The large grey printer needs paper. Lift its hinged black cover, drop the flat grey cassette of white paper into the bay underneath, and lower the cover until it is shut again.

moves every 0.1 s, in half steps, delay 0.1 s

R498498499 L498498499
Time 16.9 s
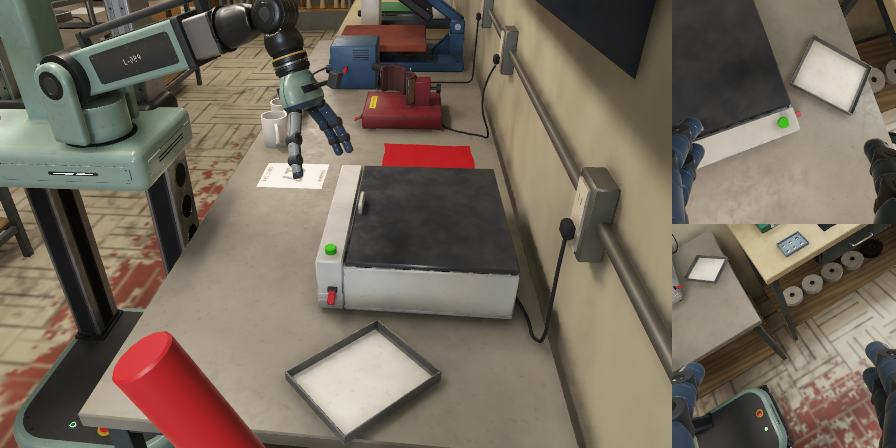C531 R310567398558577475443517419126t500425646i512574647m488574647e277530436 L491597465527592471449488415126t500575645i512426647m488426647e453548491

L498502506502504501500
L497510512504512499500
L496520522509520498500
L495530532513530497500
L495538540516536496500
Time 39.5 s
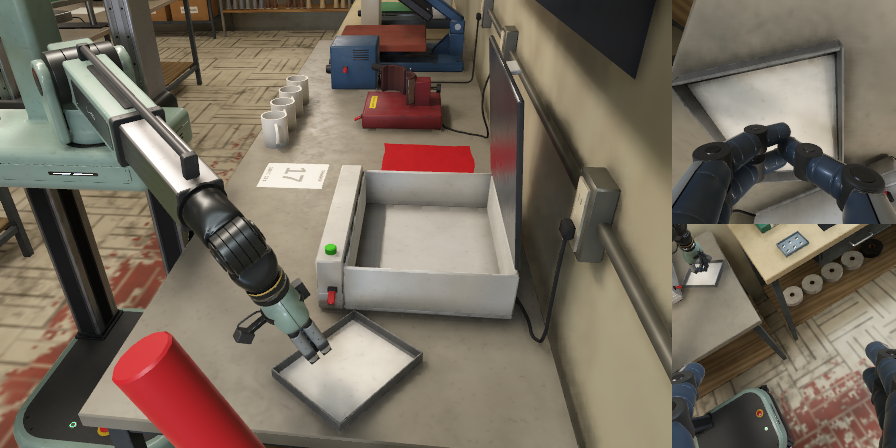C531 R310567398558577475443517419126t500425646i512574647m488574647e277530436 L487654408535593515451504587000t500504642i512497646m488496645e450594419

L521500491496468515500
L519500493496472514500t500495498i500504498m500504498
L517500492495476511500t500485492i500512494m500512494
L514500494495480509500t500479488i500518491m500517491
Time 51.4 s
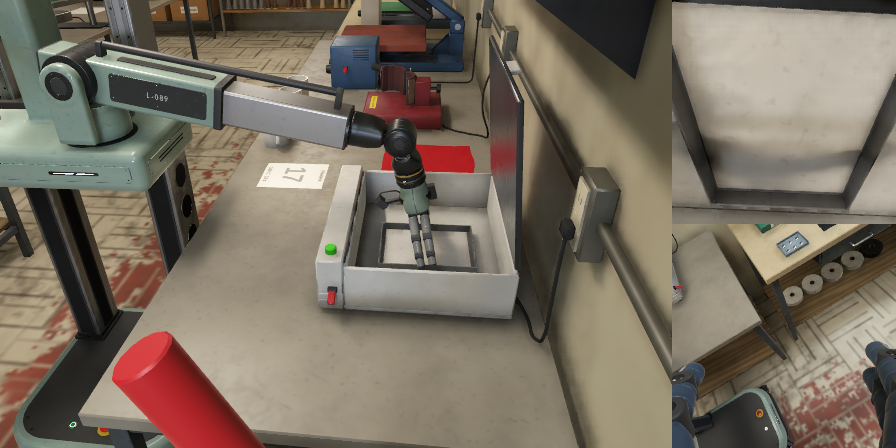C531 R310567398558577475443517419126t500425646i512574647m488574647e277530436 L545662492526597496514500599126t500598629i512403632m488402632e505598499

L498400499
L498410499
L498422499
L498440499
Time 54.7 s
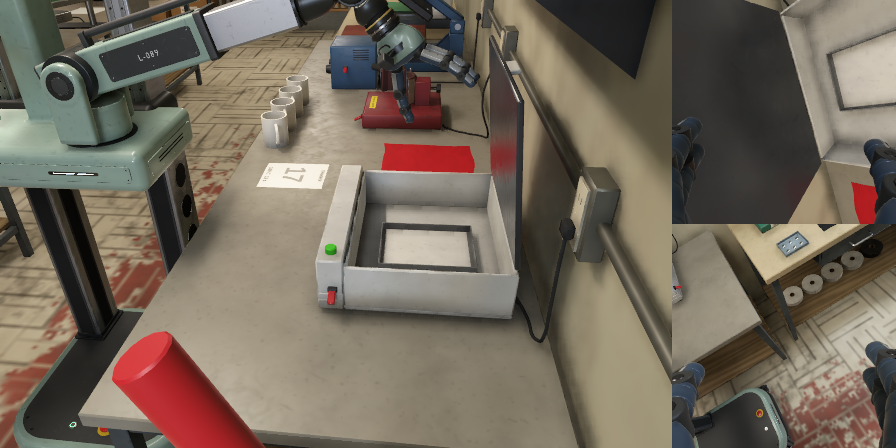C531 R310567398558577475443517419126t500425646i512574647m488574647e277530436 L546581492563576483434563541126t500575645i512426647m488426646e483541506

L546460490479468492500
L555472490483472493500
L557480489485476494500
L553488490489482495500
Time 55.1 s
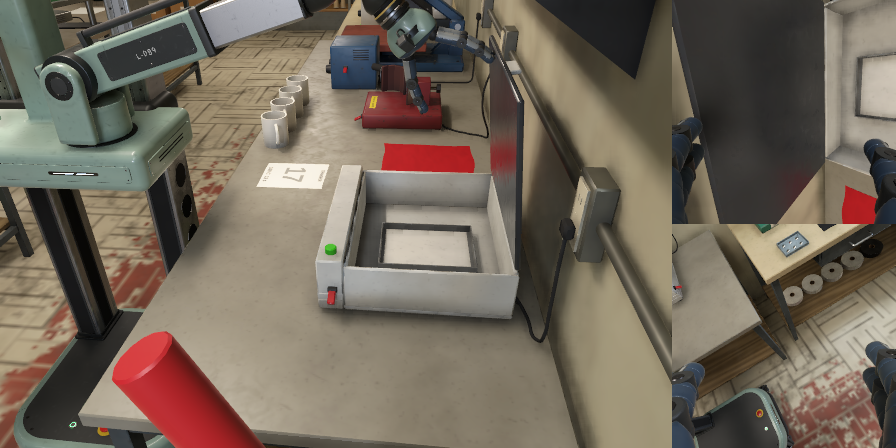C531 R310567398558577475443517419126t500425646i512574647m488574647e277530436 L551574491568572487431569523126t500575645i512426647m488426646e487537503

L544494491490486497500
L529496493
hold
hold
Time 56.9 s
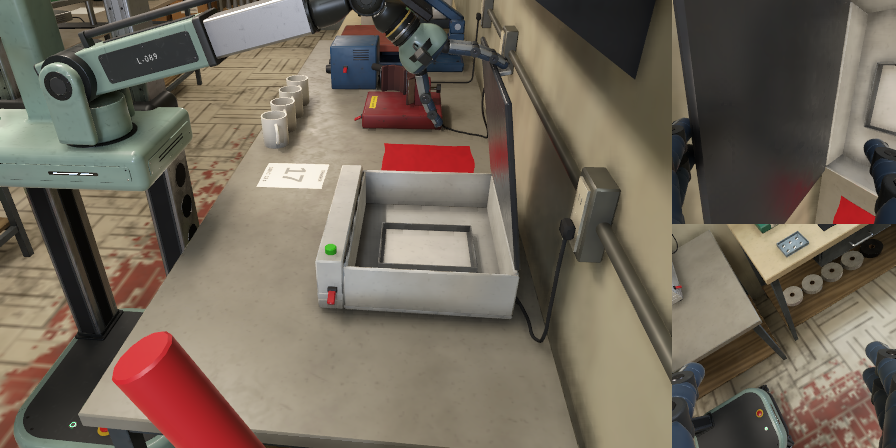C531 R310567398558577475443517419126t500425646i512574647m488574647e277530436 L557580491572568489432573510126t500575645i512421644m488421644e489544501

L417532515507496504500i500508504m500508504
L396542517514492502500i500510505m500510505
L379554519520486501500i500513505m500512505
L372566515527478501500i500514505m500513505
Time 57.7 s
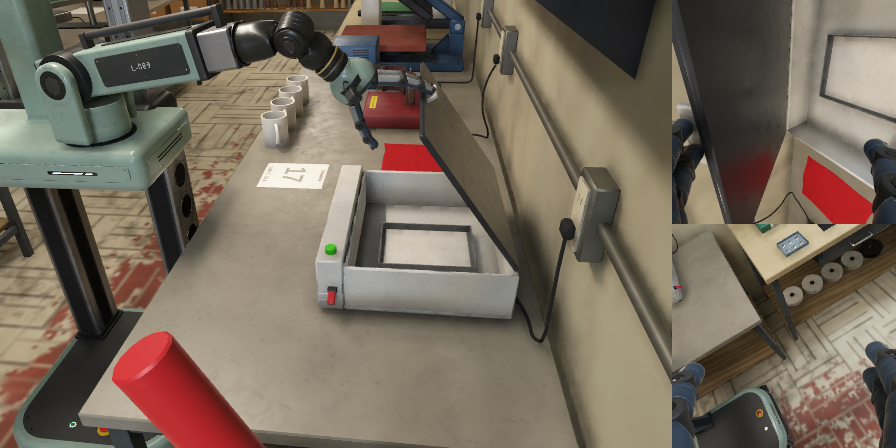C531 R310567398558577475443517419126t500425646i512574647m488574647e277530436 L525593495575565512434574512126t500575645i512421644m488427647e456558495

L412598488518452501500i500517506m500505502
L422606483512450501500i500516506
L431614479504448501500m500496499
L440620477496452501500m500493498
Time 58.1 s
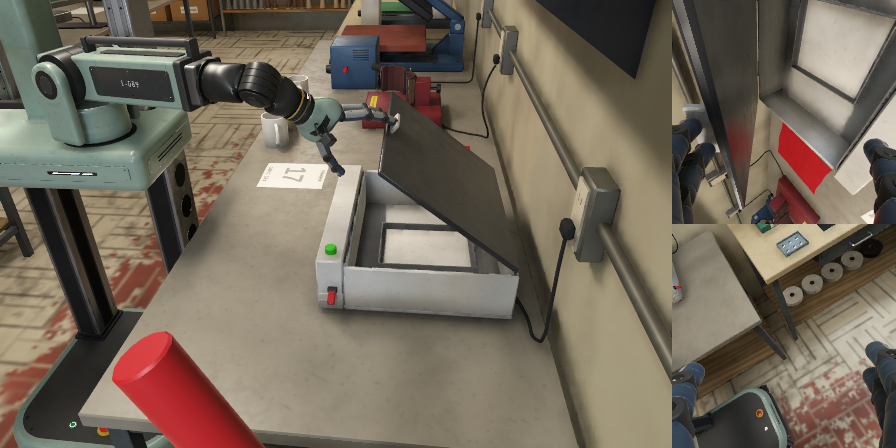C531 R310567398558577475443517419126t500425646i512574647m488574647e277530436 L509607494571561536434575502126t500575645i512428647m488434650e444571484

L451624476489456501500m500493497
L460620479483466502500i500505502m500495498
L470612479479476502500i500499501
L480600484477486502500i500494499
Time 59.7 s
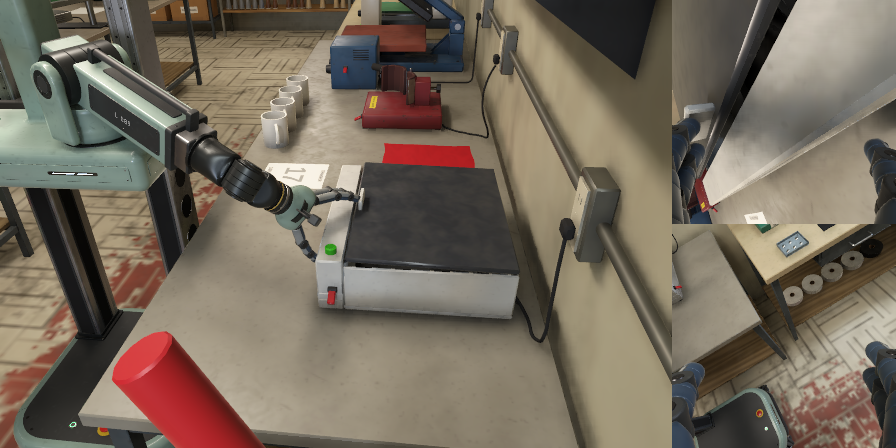C531 R310567398558577475443517419126t500425646i512574647m488574647e277530436 L494647488560567543444574463126t500575645i512425646m488426647e438598476

L507510498
L507510498497504503500i500494498
L507510498497502503500i500495498
L507510498497502503500
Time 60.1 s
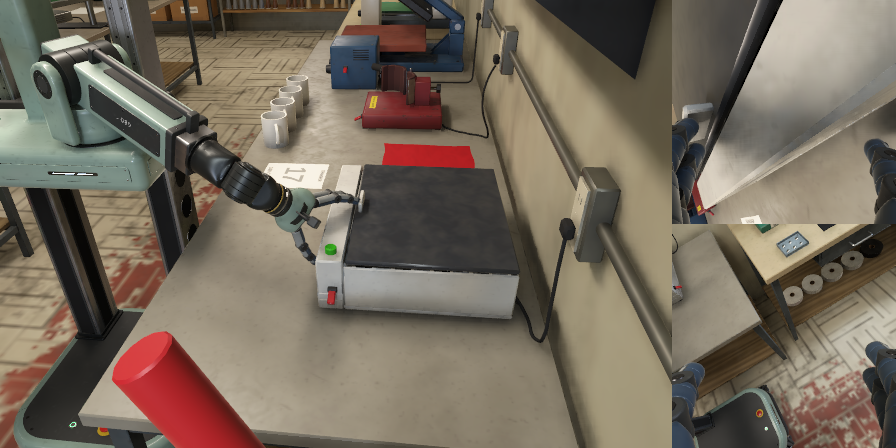C531 R310567398558577475443517419126t500425646i512574647m488574647e277530436 L494649488561568541444573462126t500575645i512424645m488426647e437599477

L507508498i500496498
L507506498
L506504500i500498500
Li500499500
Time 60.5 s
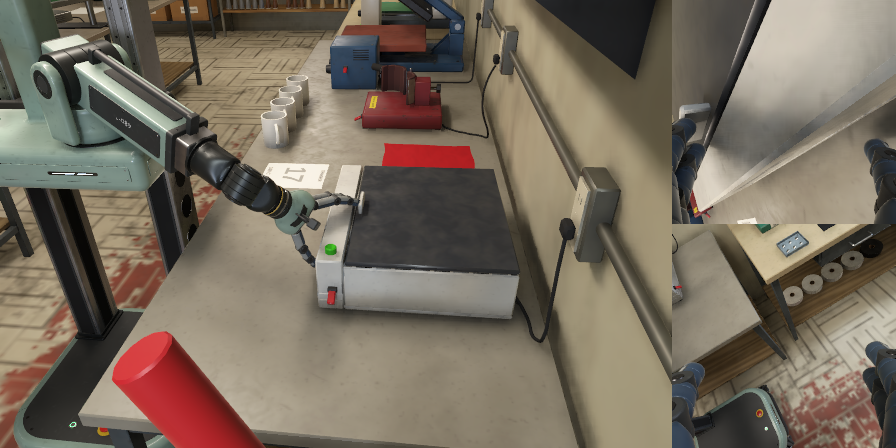C531 R310567398558577475443517419126t500425646i512574647m488574647e277530436 L493650488561568541444573461126t500575645i512422645m488426647e437600477

Li500501501
hold
Li500502501
L506500500i500503501
L496492499i500504502
L486478496i500505502
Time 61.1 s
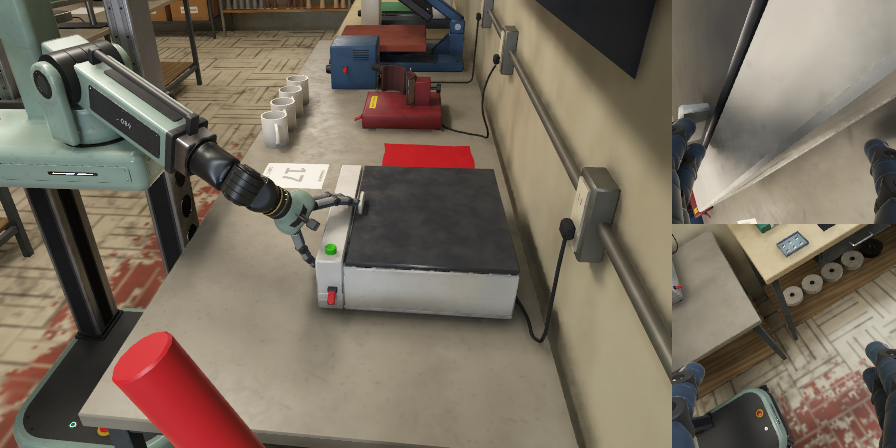C531 R310567398558577475443517419126t500425646i512574647m488574647e277530436 L493650488561568540444573461126t500575645i512422645m488426647e437600477

L487450486i500505502
L492422475
L498396468i500501500
L501384465i500499500
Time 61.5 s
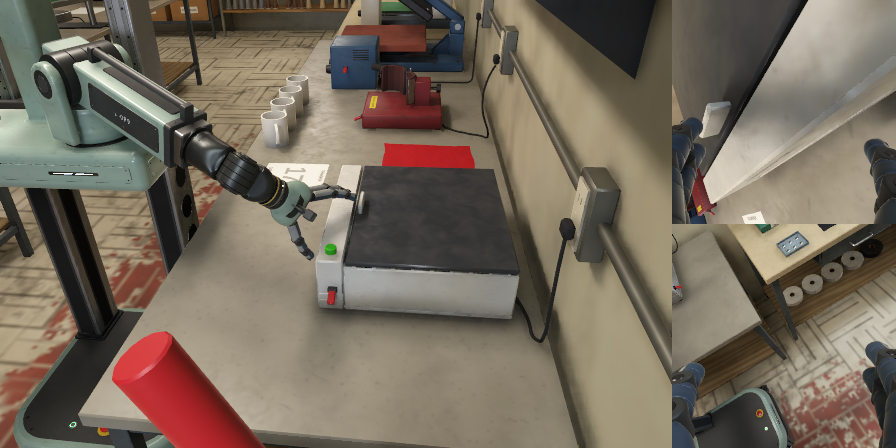C531 R310567398558577475443517419126t500425646i512574647m488574647e277530436 L492643486560569540443572461126t500575645i512427647m488426647e436595476

L499382466
L495388472
L492400477
L489412480
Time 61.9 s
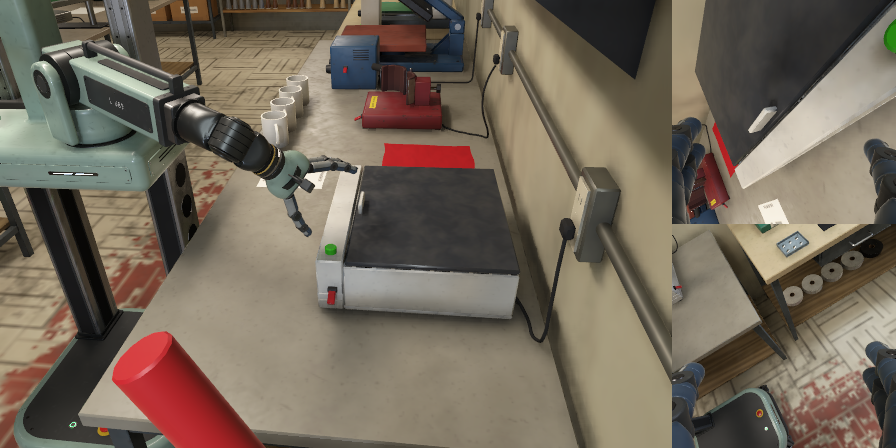C531 R310567398558577475443517419126t500425646i512574647m488574647e277530436 L492625481560570540442572461126t500575645i512426647m488426647e436582472

L490426485
L489440489
L492460492
hold
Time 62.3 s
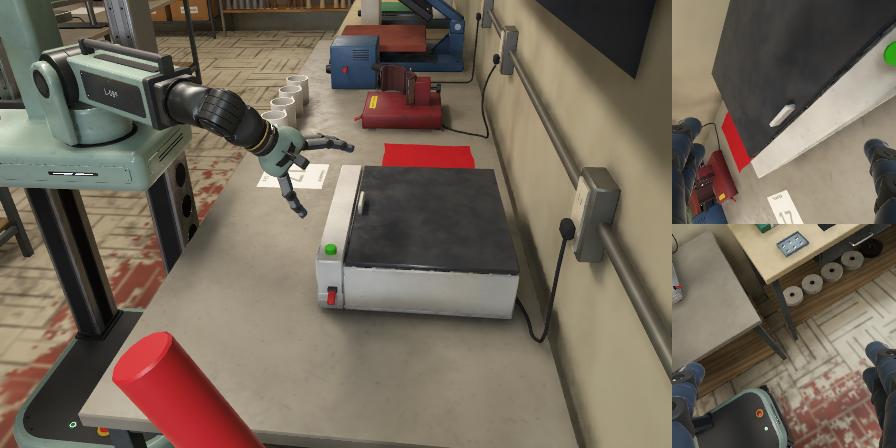C531 R310567398558577475443517419126t500425646i512574647m488574647e277530436 L491614478560570540442572461126t500575645i512426647m488426647e435572470

hold
hold
hold
hold
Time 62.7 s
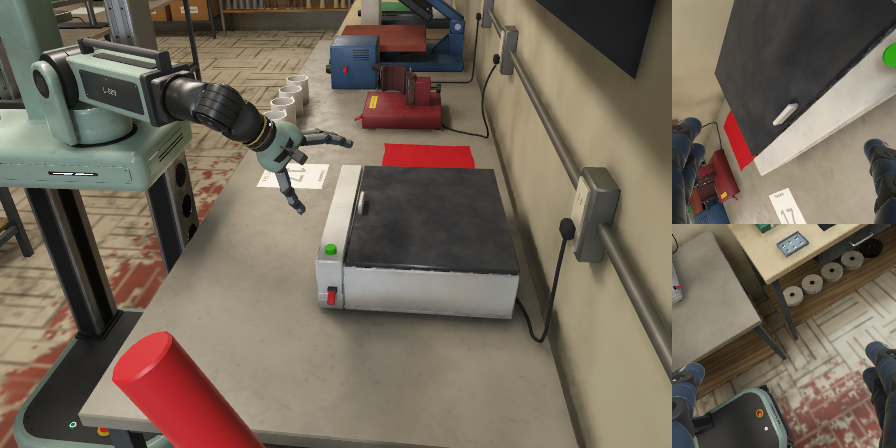C531 R310567398558577475443517419126t500425646i512574647m488574647e277530436 L490612478560569540442572461126t500575645i512426647m488426647e434570470

hold
hold
hold
hold
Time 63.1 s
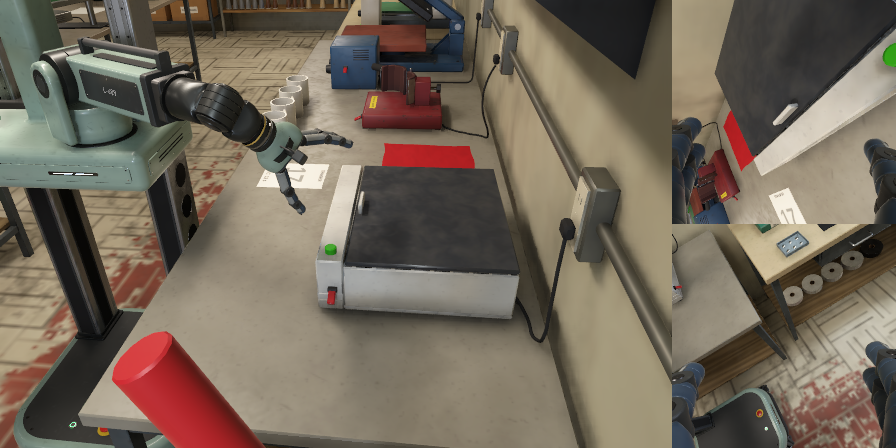C531 R310567398558577475443517419126t500425646i512574647m488574647e277530436 L490612478560569540442572461126t500575645i512426647m488426647e434570470

hold
hold
hold
hold
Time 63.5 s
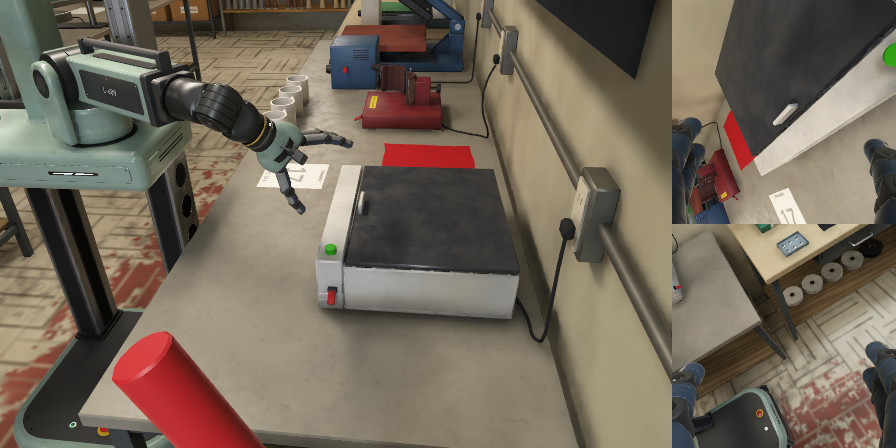C531 R310567398558577475443517419126t500425646i512574647m488574647e277530436 L490612478560569540442572461126t500575645i512426647m488426647e434570470

done
